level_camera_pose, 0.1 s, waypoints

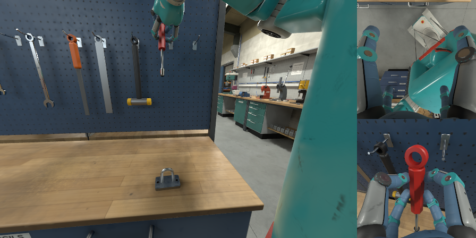R -57 -176 474, -35 32 88, 68 74 0, 29, tips 0 -20 123, 22 0 122, 0 22 122, -20 0 122. L -138 -274 72, 0 100 0, 65 0 76, 126, tips 0 73 123, 73 0 123, 0 -73 123, -73 0 123. Camera 274, 0 27 96, 100 0 0
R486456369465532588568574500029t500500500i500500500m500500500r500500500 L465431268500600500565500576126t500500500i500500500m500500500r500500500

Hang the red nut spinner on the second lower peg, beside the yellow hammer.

R492459373465532588568574500014t500516492i475504487m500479489r522504489
